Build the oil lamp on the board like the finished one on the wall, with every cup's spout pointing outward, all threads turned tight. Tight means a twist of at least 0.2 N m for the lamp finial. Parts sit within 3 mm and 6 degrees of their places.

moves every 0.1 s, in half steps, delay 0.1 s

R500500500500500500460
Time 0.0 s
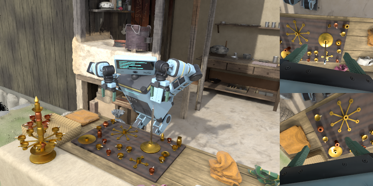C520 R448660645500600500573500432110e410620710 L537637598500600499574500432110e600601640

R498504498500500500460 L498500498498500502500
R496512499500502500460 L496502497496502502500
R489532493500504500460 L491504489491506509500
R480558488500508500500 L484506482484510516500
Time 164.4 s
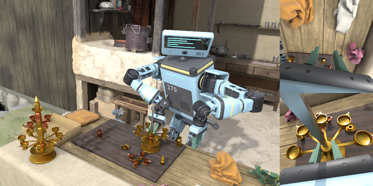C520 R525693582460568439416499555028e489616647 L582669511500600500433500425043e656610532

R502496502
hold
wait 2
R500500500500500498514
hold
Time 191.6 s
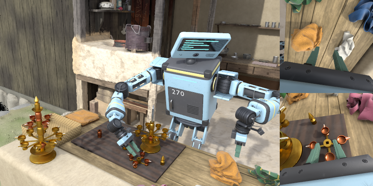C520 R503707545566568469458499409038e474637631 L632669497500600500458500409043e696609539

hold
hold
R504508498
R509518495
R521532489
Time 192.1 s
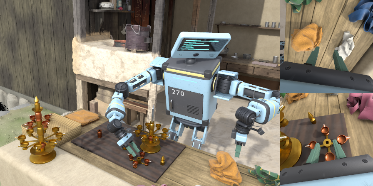C520 R504708545566569469458499409038e474638631 L632669497500600500458500409043e696609539

R527542487
R521536491
R509518495500502500500
R502506498
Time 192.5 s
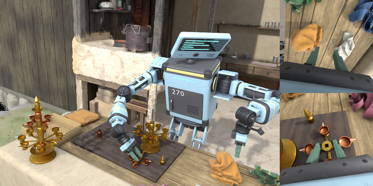C520 R508716543566569469458500409038e479643627 L632669497500600500458500409043e696609539

hold
hold
R500500500500500500461
hold
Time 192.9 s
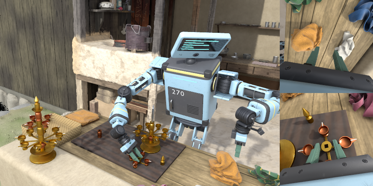C520 R509717542566568469457500410038e480644627 L632669497500600500458500409043e696609539

hold
hold
hold
R496492502
R489486505
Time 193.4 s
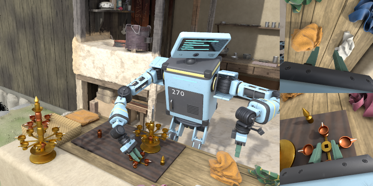C520 R509717542566568469457500410028e480644627 L632669497500600500458500409043e696609539

R464478515
R437478528
R414484537500502498500e474486531
R404492542500504498500e477490529
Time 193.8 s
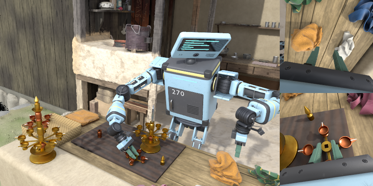C520 R501714546566569469457500410028e476642631 L632669497500600500458500409043e696609539

R403494544
R411490545500502500500
R435470548500502500500e470490550
R460444551500504500500e456472570
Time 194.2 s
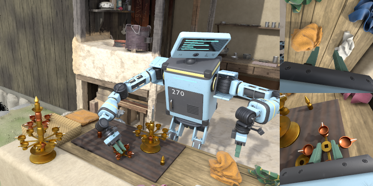C520 R480712556565568467455500410028e472640637 L632669497500600500458500409043e696609539

R485422556e450452583
R501408556e454442586
R507406558500502500500e464444585
R507402556e474446584
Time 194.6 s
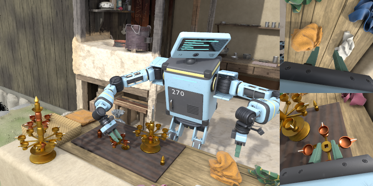C520 R476697568564569466454500411028e462631655 L632669497500600500458500409043e696609539

R509402555500502498500e481450579
R513408557500502498500e487456574
R520402550
R528402547500502498500
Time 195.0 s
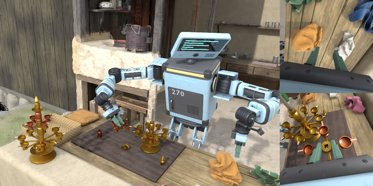C520 R478676581564569465452500412028e457620673 L632669497500600500458500409043e696609539

R535404542
R537404542500502500500
R539404542500502500500
R539406542500502498500
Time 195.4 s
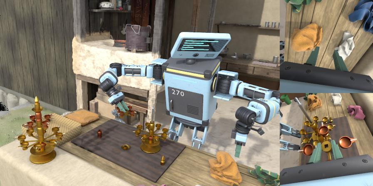C520 R485655590563569463450499413028e458613687 L632669497500600500458500409043e696609539

R544412533500502498500
R553424520500502500500e504476520
R570452495500502500500
R587476473500502498500
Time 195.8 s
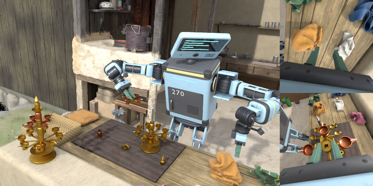C520 R496637597562569462449499414028e460608694 L632669497500600500458500409043e696609539

R596492460500502498500
R597496456
R593500456500502498500e495480428
R582504462500504498500e500474434
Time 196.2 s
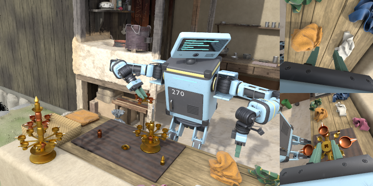C520 R516634590562569462447500415028e458606683 L632669497500600500458500409043e696609539

R553506475e502482453
R525508489
R505504495498500500500
hold
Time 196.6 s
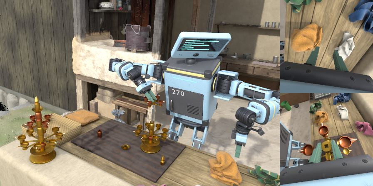C520 R529636584562568461446500416028e458602673 L632669497500600500458500409043e696609539

hold
hold
hold
R500498498500502498500
R500500498
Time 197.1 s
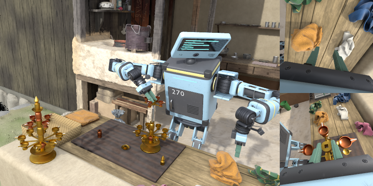C520 R528636583561568460446500416028e458602672 L632669497500600500458500409043e696609539

R500504500
R500508502
R500510502
R500510500
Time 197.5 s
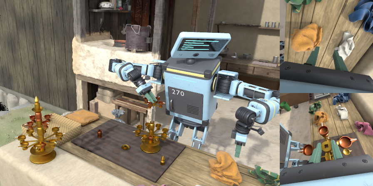C520 R529638583562568460445500416028e458603672 L632669497500600500458500409043e696609539

R500508500
R500508500
R500508500
R500508500
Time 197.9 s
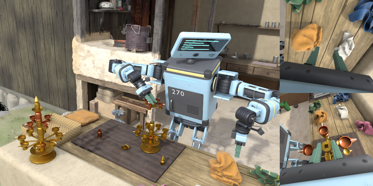C520 R529640583561568460445500416028e457604672 L632669497500600500458500409043e696609539

R500508500
R500508502
R500508502
R498508500
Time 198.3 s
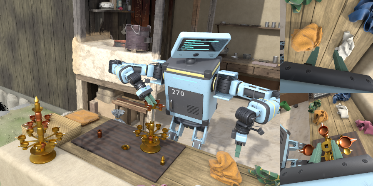C520 R529643583561568460445500416028e457605672 L632669497500600500458500409043e696609539

R498508500
R500506500
R500502500
hold
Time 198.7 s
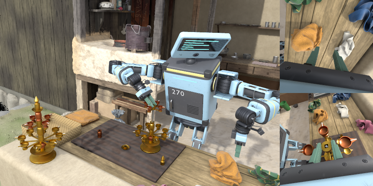C520 R529645583562568460445500416028e457606672 L632669497500600500458500409043e696609539

hold
R500514500
R500534500
R498566500
R498586500500502502500e499526494
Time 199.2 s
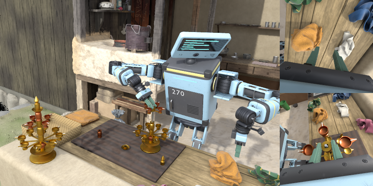C520 R529649583561568460445500416028e457608672 L632669497500600500458500409043e696609539

R500578500e501522492
R500556500e501520494
R498532500e501512496
R498514500
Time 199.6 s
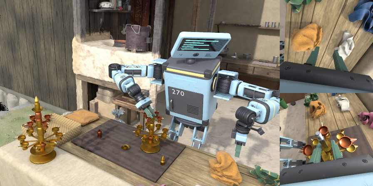C520 R529665583560569459445500417028e457613671 L632669497500600500458500409043e696609539

R500502500
hold
hold
R500500500500500500511
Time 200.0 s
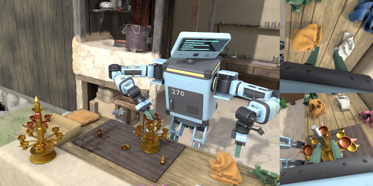C520 R528667583561568459445500417028e457614670 L632669497500600500458500409043e696609539

hold
hold
hold
R500500502
R495492505
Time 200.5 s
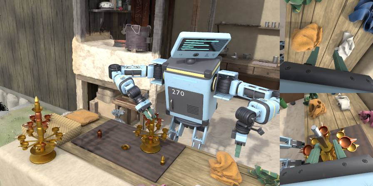C520 R528667583560568459445500417039e457614670 L632669497500600500458500409043e696609539

R487482510
R476456521
R469434530
R472428536500502500500
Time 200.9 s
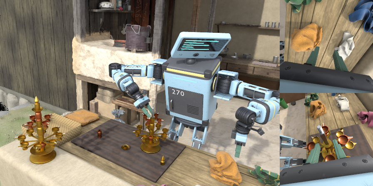C520 R525660587560568459444499417039e457612675 L632669497500600500458500409043e696609539

R472436536500502500511
R450470538500504500500
R427506543
R413526547500502500500
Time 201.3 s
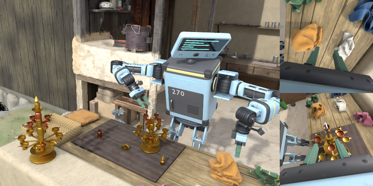C520 R515651595559569458442499418050e459610689 L632669497500600500458500409043e696609539

R407530548500504500500
R407532548
R407534546500504500500
R405534544
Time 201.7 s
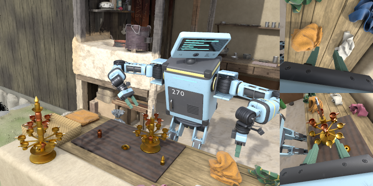C520 R495657606558568456440499420050e463612705 L632669497500600500458500409043e696609539

R404536542502504500500
R405538532502504500500
R404542524500504500500
R401544518500504502500
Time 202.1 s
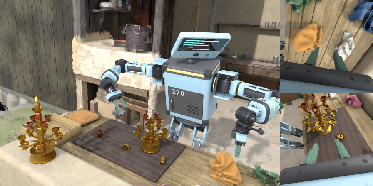C520 R474665615557568454438500422050e466613712 L632669497500600500458500409043e696609539

R401544516
R401544514500504500500
R401544514500504500500e482506456
R403546514500504502500e481506448
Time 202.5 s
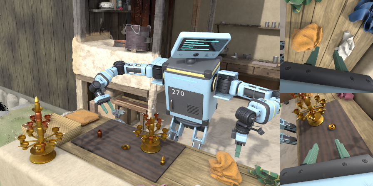C520 R452675619556568453436500423050e464615706 L632669497500600500458500409043e696609539

R406546509500504502500
R429562499502504500500
R456572483500504500500
R481582474500504502500
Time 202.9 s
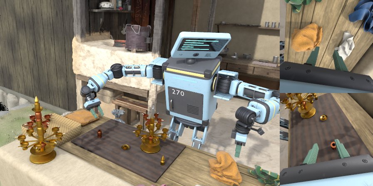C520 R435687620555568452434500425050e460618693 L632669497500600500458500409043e696609539

R496584470500504502500e502554453
R504564479e505548471
R503538494e504528487
R500514498
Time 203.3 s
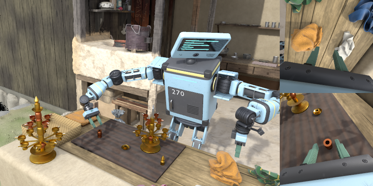C520 R433702616554568451433500426050e459629682 L632669497500600500458500409043e696609539

hold
hold
hold
R502504498
R503514496502500500500
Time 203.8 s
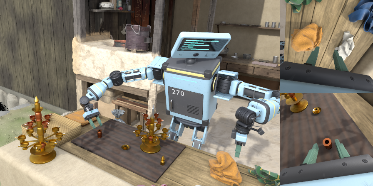C520 R433703615554568450433499426050e460630682 L632669497500600500458500409043e696609539

R509530491e507528489
R514546486e510540487
R515550488
R513542488
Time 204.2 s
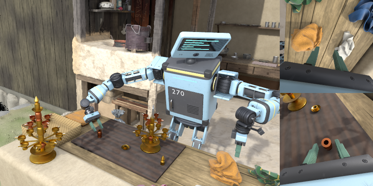C520 R435709613554569451433500426050e461635679 L632669497500600500458500409043e696609539

R509526491
R505514495
hold
hold
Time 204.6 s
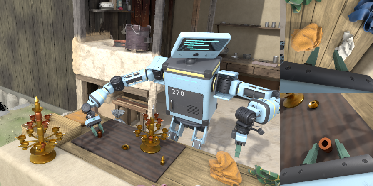C520 R437716612554569451433500426050e462639676 L632669497500600500458500409043e696609539

R500500500500500500460
R500500500500500500460
R500500500500500500460
R500500500500500500465
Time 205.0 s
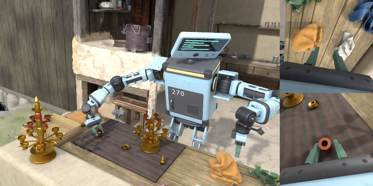C520 R437716611554569451433500426035e462639676 L632669497500600500458500409043e696609539

hold
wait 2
R502492500
R506482499
R521458493500498500500
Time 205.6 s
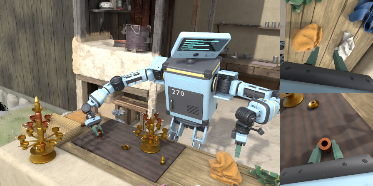C520 R438716611554569451433500426030e462639677 L632669497500600500458500409043e696609539

R541436489500496500500
R559422487500494500500
R570420483500492498500
R574420483500492498500
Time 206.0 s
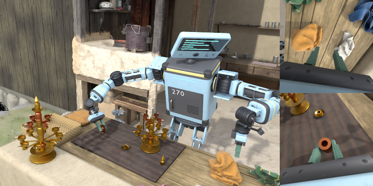C520 R446703609555569453435500424030e460631687 L632669497500600500458500409043e696609539

R576422483500492498500
R576422481498494498500
R576420481498492500500
R576420483500492500500
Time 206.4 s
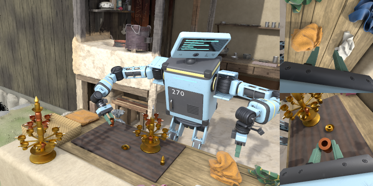C520 R462686605557569455439500421030e461623695 L632669497500600500458500409043e696609539

R576422483500492498500
R576422481500492498500
R576422481500492498500
R576422481500492500500
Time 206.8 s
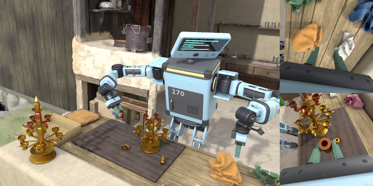C520 R479669600560569459443500418030e461619697 L632669497500600500458500409043e696609539

R574422483500494500500
R574422483500494498500
R576422483500492498500e492482467
R576422481500492500500
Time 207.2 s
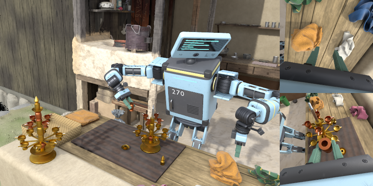C520 R496652596562569462448500415030e460616694 L632669497500600500458500409043e696609539

R576426479500494500500
R581440474500494498500
R585458469
R578480466
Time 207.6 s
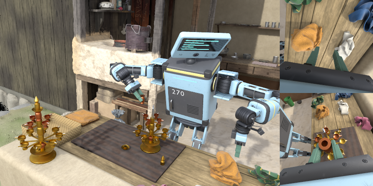C520 R513637591564569466452500412030e458613682 L632669497500600500458500409043e696609539

R569498467e501492439
R544508479
R521506489
hold
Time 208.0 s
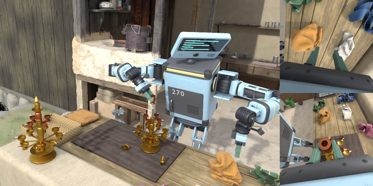C520 R528635584564569466453500412030e457611670 L632669497500600500458500409043e696609539

hold
R498500500
hold
R500500500500498500500
R500504500498498500500
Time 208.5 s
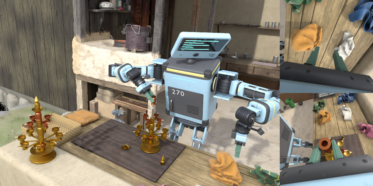C520 R529636583564568466452500412030e457612669 L632669497500600500458500409043e696609539

R500508500498498500500
R500510500
R500510500
R500510500
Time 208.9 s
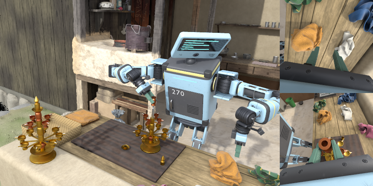C520 R529637583565568466454499411030e457612669 L632669497500600500458500409043e696609539

R500510500
R500510500
R500510500
R500510500
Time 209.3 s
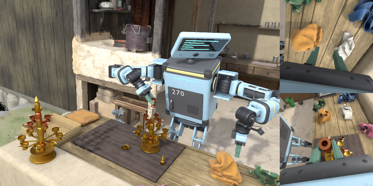C520 R529640583565568466454499411030e457613669 L632669497500600500458500409043e696609539

R500510502
R500510502
R500510500
R500510500
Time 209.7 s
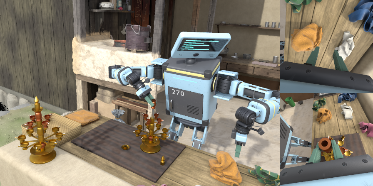C520 R529642584565568466454499411030e457615669 L632669497500600500458500409043e696609539

R500508500
R500504500
hold
R500500500
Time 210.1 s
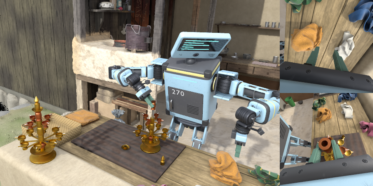C520 R529644583565568466454500411030e457615670 L632669497500600500458500409043e696609539

hold
R500500500
R500510500
R500524500
R500546500
